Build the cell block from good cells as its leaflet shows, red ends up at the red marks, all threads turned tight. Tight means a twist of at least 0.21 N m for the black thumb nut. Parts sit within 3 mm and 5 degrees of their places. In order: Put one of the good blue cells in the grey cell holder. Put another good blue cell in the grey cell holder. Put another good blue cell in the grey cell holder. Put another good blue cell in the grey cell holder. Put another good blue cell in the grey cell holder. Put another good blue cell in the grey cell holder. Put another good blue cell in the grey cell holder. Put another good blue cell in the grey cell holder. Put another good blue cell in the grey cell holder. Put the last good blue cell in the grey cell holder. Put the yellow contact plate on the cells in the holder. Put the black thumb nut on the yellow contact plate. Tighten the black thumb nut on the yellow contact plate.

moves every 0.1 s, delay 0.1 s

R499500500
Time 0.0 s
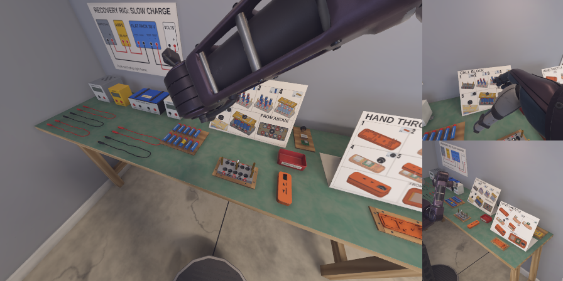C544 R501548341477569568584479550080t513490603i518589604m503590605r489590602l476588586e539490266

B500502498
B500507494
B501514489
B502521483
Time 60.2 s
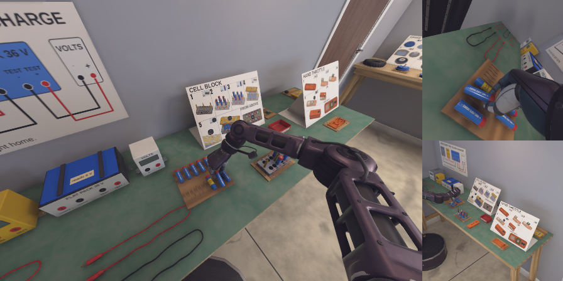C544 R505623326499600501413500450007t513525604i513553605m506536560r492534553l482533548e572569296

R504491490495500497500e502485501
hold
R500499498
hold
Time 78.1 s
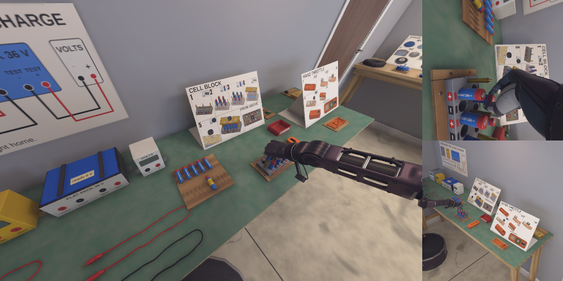C544 R561620347520584551409497542007t513525604i513552605m506538553r492536547l481535543e607559264

Rt500497500i500502500r500499501
Ri500502500
hold
Ri500501500m500500501l500500501
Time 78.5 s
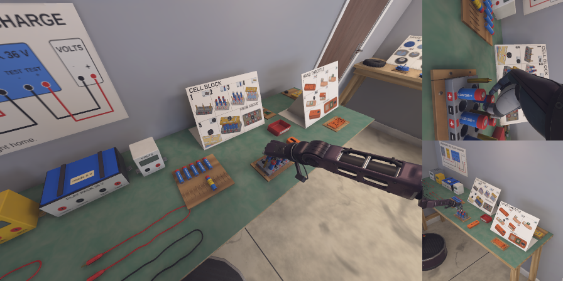C544 R561620347520584551409497542011t513523604i513554605m506538553r492535548l481535543e607559264

R499495500i500501500
R499488500
R495476498500499500500m500500502r500500502l500500501
R489465496501497500500i500501500m500498504r500499503l501498503
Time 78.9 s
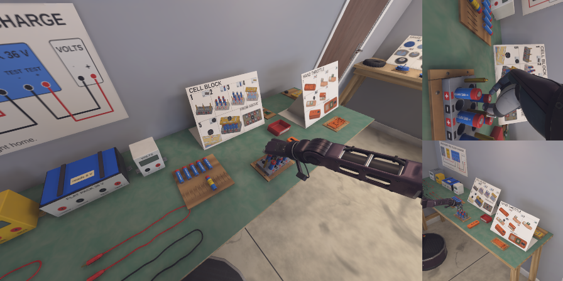C544 R560615347520584551409496542011t513523604i513555605m506538554r492535548l481535544e607557264

R473468492501492499500m500499503l500499503
R453482487501486499500r500498503e493489511
R439495484501482499500m500499503r500498503l501499503e488493520
R434500483501480498500m500499503
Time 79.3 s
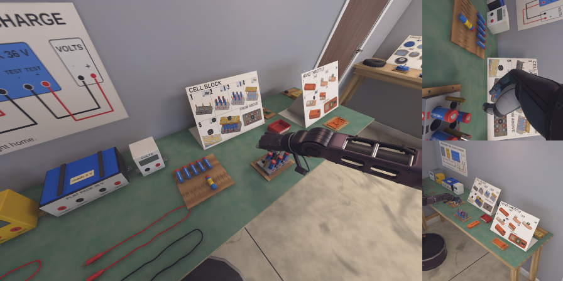C544 R544606342512583555403497526011t513522604i513556605m506536558r492533553l482534548e605551268

R435500482501480499500m500499503r500501503l501499502
R435500481501480499500
R435500482502480500500m499500502r500501501l500500501
R435500482502480500500
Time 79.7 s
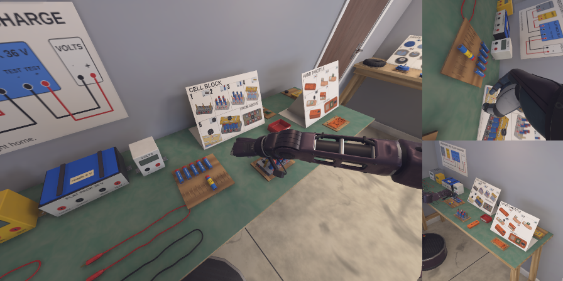C544 R521606336500582558400499502011t513522604i513556605m506535561r492534555l482533550e599551276

R435500483502481500500m500501501
R435500482502481500500e460496533
R435501482502480500500e458494531
R435500482502480500500
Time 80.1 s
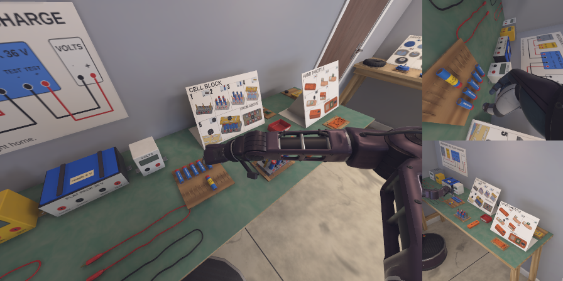C544 R492607329483580558404499472011t513522604i513556605m506536562r492534555l482533550e581551292

R440506484501482500500
R448514486501484500500
R463521490501488500500
R480523494
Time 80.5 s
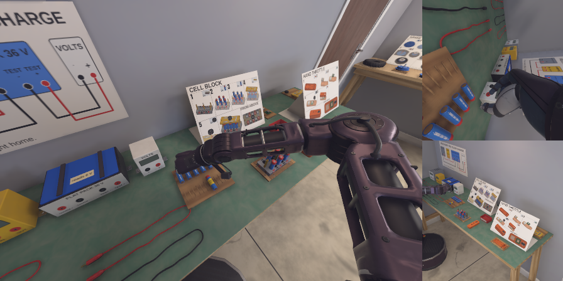C544 R471611323471579553413500451011t513522604i513556605m506536562r492534555l482533550e564552301

R492519497501498501500
R498513499
R500507499
R500504499
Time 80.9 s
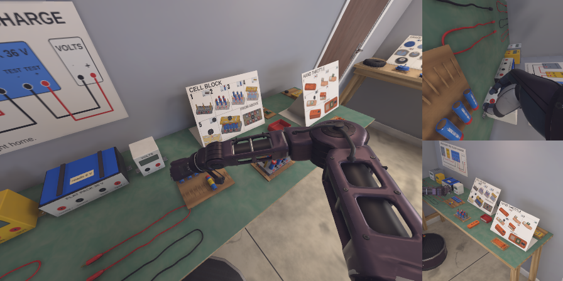C544 R469617323469579553414500450011t513522604i513556605m506536562r492534555l482533550e562558301

hold
hold
R499500500
R499504500
R498510499
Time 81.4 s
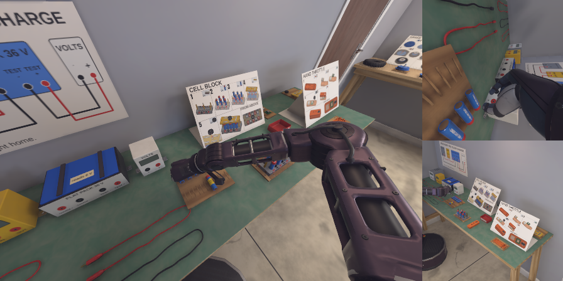C544 R469618323469579553414500450011t513522604i513556605m506536562r492534555l482533550e562558301

R498518499
R497523499
R498522499500499499500
R499517499
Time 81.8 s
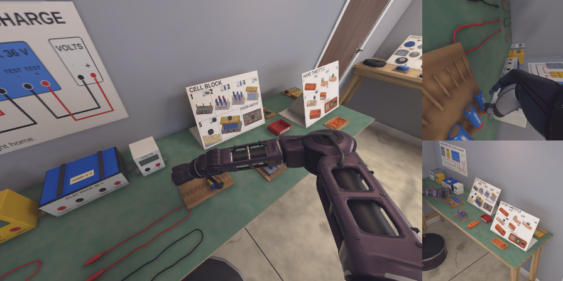C544 R468626322469579553414500449011t513522604i513556605m506536562r492534555l482533550e561565302

R499511500500500500500
R499507500
R500504500
R500502499
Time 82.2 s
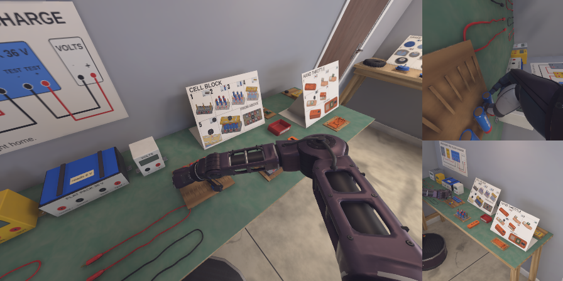C544 R468630323469579553414500449011t513522604i513556605m506536562r492534555l482533550e561567301

hold
hold
hold
Rt500504500i500495500
hold
